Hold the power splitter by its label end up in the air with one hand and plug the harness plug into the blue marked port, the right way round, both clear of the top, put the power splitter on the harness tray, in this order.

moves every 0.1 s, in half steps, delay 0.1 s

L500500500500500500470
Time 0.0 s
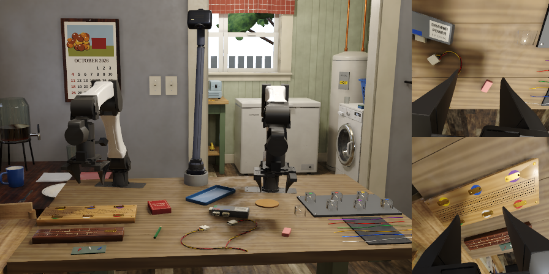C511 R408603608501600502599499489075 L554605592499600501599501490075

R505500494498498499500 L500500497
R515502486496492499500 L499500492499502502500
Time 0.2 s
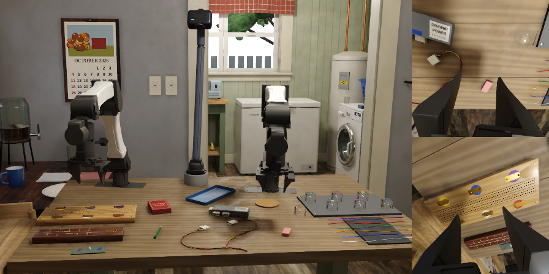C511 R408603608501600502599499489075 L554605592499600501599501490051

R536504471493484496500 L499502483496504502500
R562508451487472497500 L500504470493506502500
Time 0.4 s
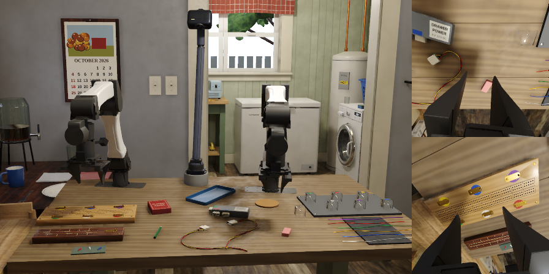C511 R408603607501600502599499490075 L554605592499600501599501490045

R590512430483462493500 L497504458492508503500
R614516416478454491500 L497506446489510504500
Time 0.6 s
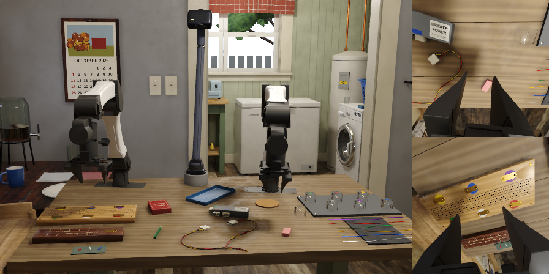C511 R412603605502600500600498495075 L554605591499600500599501489045

R628520415478450489500 L498510439488510505500
R635520419477448487500 L498512439488512505500
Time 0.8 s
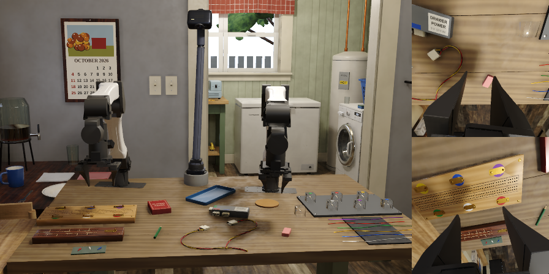C511 R422604598504600494599497510075 L554605586498600497599501486045

R641520427477448487500 L498512439489512506500
R645518435476448485500 L498512439489512506500
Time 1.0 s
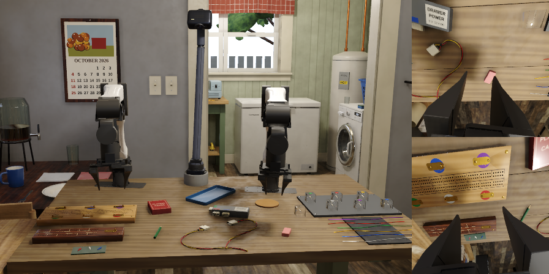C511 R432605593507599490597495522075 L553605583497600494599502484045

R651518444476448485500 L499514441489512506500
R657518449476448485500 L499514446489512506500
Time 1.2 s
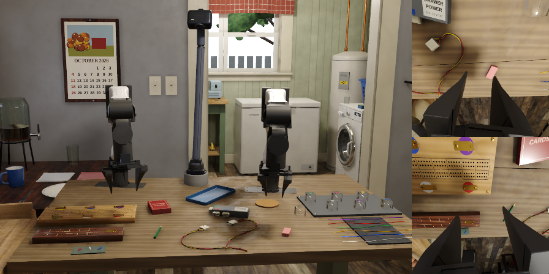C511 R442606590512598486594494535075 L553606579496600492598502482045

R662516458476446485500 L501514450490510505500
R667516468478446483500 L500512452490510505500
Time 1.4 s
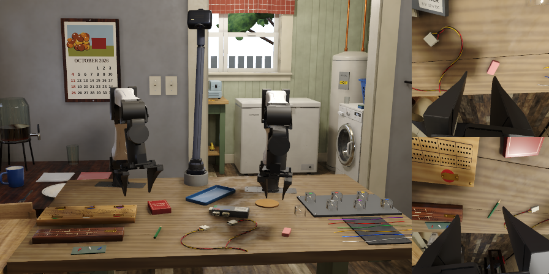C511 R451606588515597483590494543075 L553606577495599490598503480045

R669514481479446484500 L501512453489510504500
R672514492480446483500 L500512455
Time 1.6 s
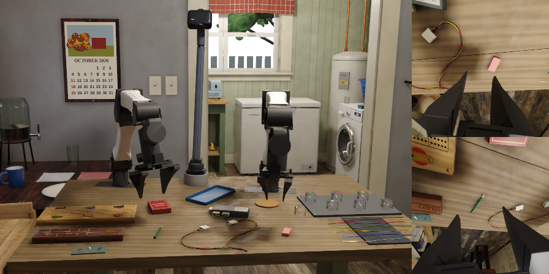C511 R465607586522596480582493557075 L553606573494599488597503477045

R673514503480446483500 L502512459492508503500
R674514514480446483500 L500512460492508503500
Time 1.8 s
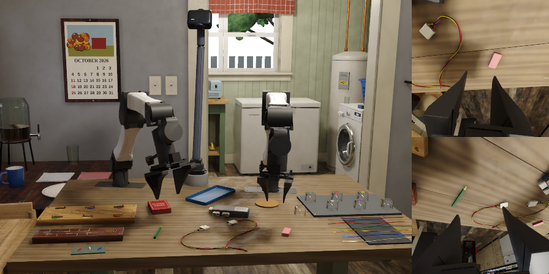C511 R474607586526594479576494565075 L553606572494599486597503476045

R673514524480448483500 L502512464492508503500
R671512530482448481500 L501512469
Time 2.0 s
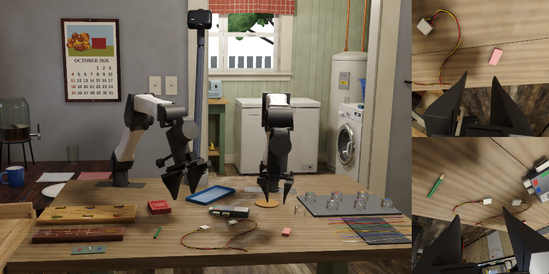C511 R490608588533592479564494577075 L553607569493599484597503474045

R670514537482448481500 L499510467495506503500
R665514546482448481500 L499510467495506503500
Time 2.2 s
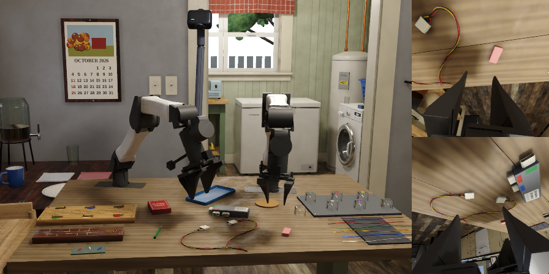C511 R502608591539590479554496584075 L553607568493598483596503473045

R661520556483450483500 L501512469495506503500
R657526566485450481500 L501512472495506503500
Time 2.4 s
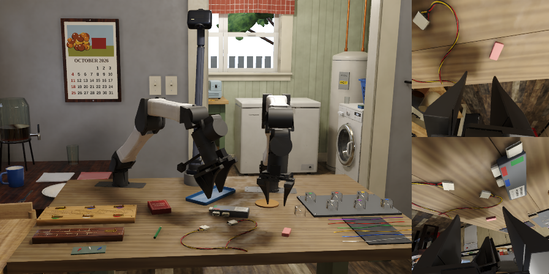C511 R513609595545587481543497590075 L553607566492598482596503472045

R643542567488454484500 L501512474
R619562562492460488500 L501510474496506502500
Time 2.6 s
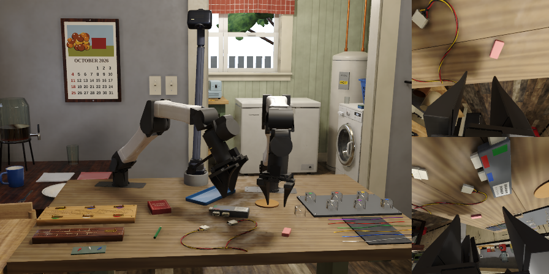C511 R523610601550585484533499594075 L553607565492598481596503471045

R585574546495470493500 L501510477496504502500
R550580525 L503510481
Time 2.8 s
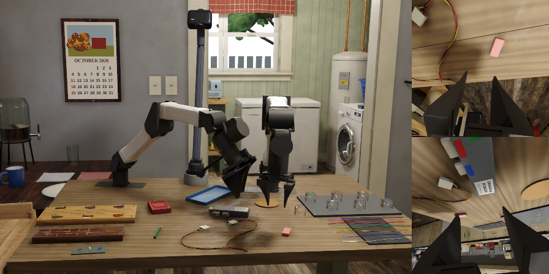C511 R531613606553583487524500597075 L553607564491598480595502470045

R523574513500490500500
hold
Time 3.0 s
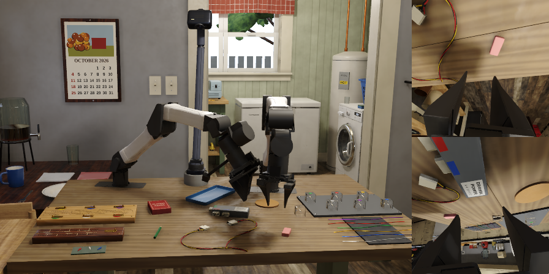C511 R533618607554584488521500598075 L553607564491598480595502470045

hold
hold
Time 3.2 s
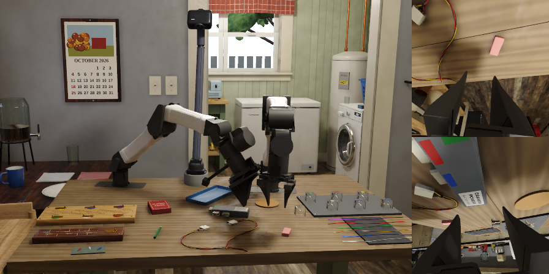C511 R533620608553584489521499598075 L553607564491598480595502470045

R507520495501498498500
R500522497503500500500
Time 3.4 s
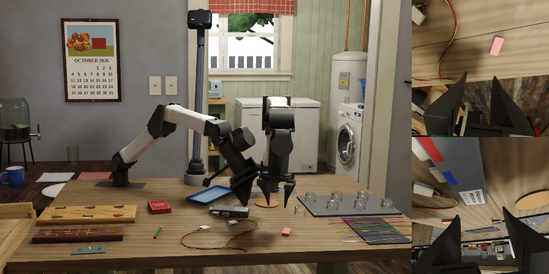C511 R534620607554583488521500598075 L553607564491598480595502470045

R493524499506500500500
R487528499508502499500
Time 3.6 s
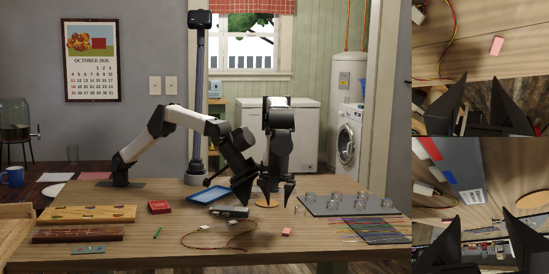C511 R533620607554583488521500598075 L553607564491598480595502470045

R482532500511504499500
R483530495511506496500
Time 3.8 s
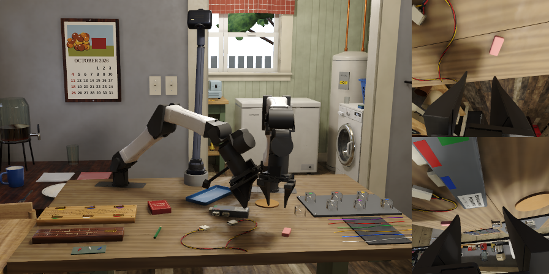C511 R532623608553584490521498598075 L553607564491598480595502470045

R489522491507506492500
R499514489
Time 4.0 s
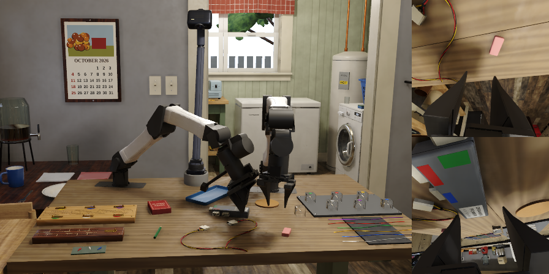C511 R530627608552585492523495597075 L553607564491598480595502470045

R506502490
hold
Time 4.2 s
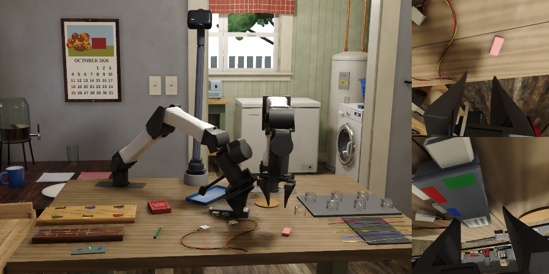C511 R529629608552585493523494597075 L553607564491598480595502470045

R512484489
hold
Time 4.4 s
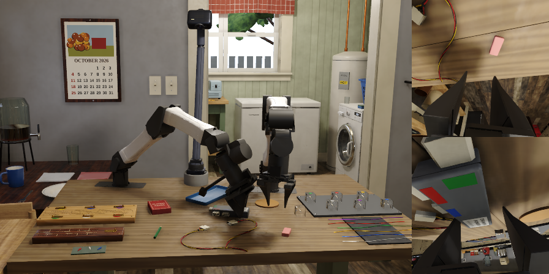C511 R530629607553584492523494597075 L553607564491598480595502470045

hold
R503488497500500494460 L501510490
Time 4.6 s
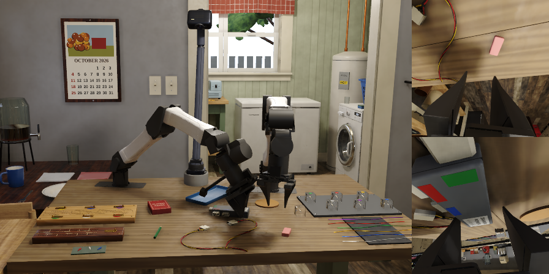C511 R531629607554584492523495597075 L553607564491598480595502470045

R501488498500500497460 L499508492
R500490500500500497460 L500506494
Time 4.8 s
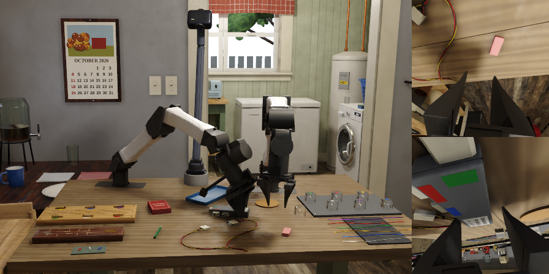C511 R531629607554584492523495597062 L553607564491598480595502470045

R499492502501500498460 L498504496
R496494502500500500490 L498502499500500500500
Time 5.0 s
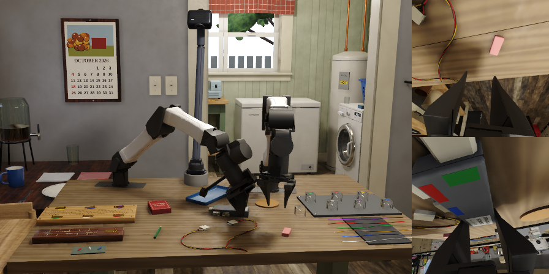C511 R531629607554584492523495597045 L552607564491598480595502470045

R496494502502500501490 L497502500
R496482502500500500490
R497462500498502499500
R495430493500506494500
R493398483499512489500
R492370464496522478500
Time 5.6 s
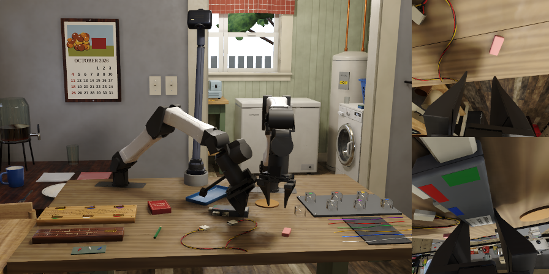C511 R530628607553585492524494597045 L552607564491598480595502470045

R488352444492530466500
R480342432490536457500
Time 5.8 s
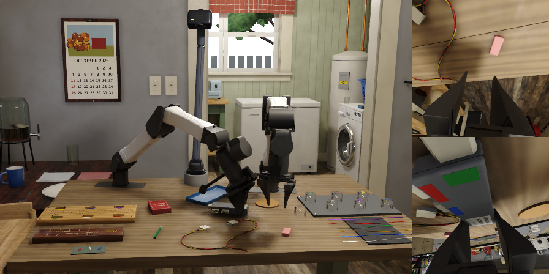C511 R530625607553584492526493596045 L552607564491598480595502470045

R476348428487540451500
R476362434488538447500 L497502500
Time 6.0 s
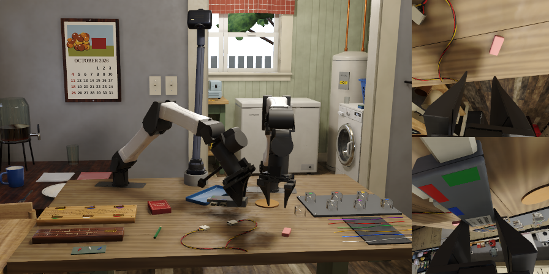C511 R528616603558580486533493594045 L552607564491598480595502470045

R479374442487536446500 L492504501500502500500
R483376453486534443500 L484506500500504500500
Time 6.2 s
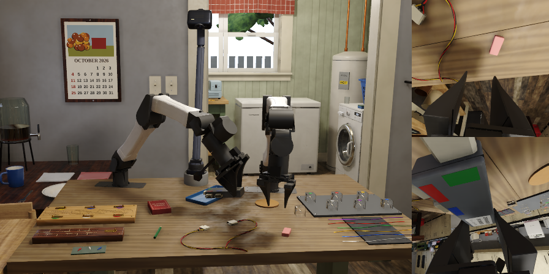C511 R523606597564573476543491590045 L552607564491598480595502470045

R482370460486532440500 L474508499500508500500
R481358467483530437500 L462510498499512502500
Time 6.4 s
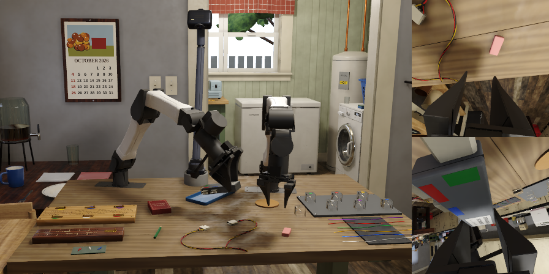C511 R521603595567568471548489587045 L552607564491598480595502470045

R478348473482526433500 L450514496499516502500
R475342483480524432500 L439518497499518502500
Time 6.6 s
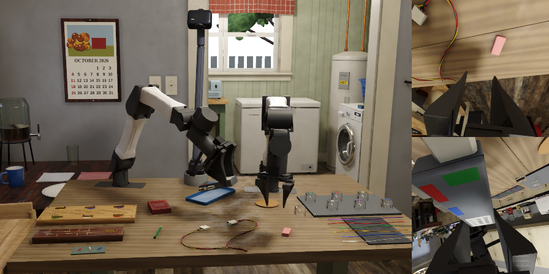C511 R517596593572558463555484582045 L549607564491598480594502467045

R471344496480522432500 L430524497499522502500
R467348511481518430500 L420530497499524502500
